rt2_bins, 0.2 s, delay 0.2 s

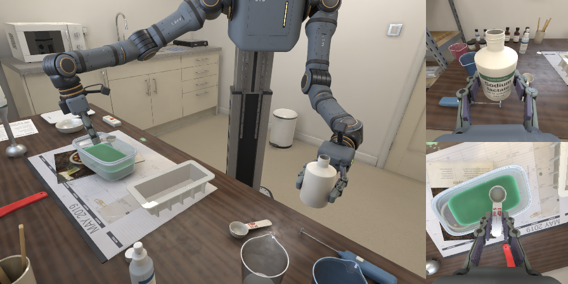R 415 -591 139, -6 21 -98, 89 46 5, 20. L 696 17 148, 72 -64 -28, -66 -75 0, 62. Camera 1157 -243 501, -89 4 -45, 3 100 2

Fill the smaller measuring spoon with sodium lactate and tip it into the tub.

0 130 129 126 104 132 128 226 128 128 128 128 128 128 121
